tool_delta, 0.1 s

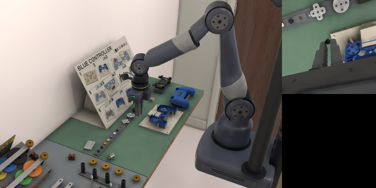R 20 783 1164, 1 100 0, 44 0 90, 9. Base. Camera 858, 2 51 86, 100 -4 0

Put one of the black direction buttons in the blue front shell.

R465533501500500520497 B500500500
